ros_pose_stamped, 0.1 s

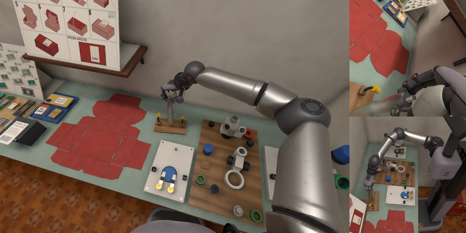R 551 65 212, 0 0 -100, 49 87 0, 18, tips 13 23 105, 20 52 106, 6 53 106, -9 36 47. Base. Camera 125 5 682, 59 5 -81, 8 -100 0
pose: {position: {x: 0.5509, y: 0.0651, z: 0.2123}, orientation: {x: 0.254, y: 0.967, z: 0.000, w: 0.001}}
gripper: {position: 0.0176}
thumb: {thumb_x: 0.0126, thumb_y: 0.0227, thumb_z: 0.1045}
index: {index_x: 0.0199, index_y: 0.0524, index_z: 0.1057}
middle: {middle_x: 0.0058, middle_y: 0.0533, middle_z: 0.1058}
ring: {ring_x: -0.0091, ring_y: 0.0358, ring_z: 0.0467}
base: {forward: 0.0000, left: 0.0000, turn_left: 0.000}

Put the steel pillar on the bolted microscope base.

pose: {position: {x: 0.5506, y: 0.0651, z: 0.2139}, orientation: {x: 0.254, y: 0.967, z: 0.000, w: 0.001}}
gripper: {position: 0.0025}
thumb: {thumb_x: 0.0145, thumb_y: 0.0448, thumb_z: 0.0973}
index: {index_x: 0.0179, index_y: 0.0405, index_z: 0.1008}
middle: {middle_x: 0.0042, middle_y: 0.0424, middle_z: 0.1003}
ring: {ring_x: -0.0091, ring_y: 0.0358, ring_z: 0.0466}
base: {forward: 0.0001, left: 0.0000, turn_left: 0.000}
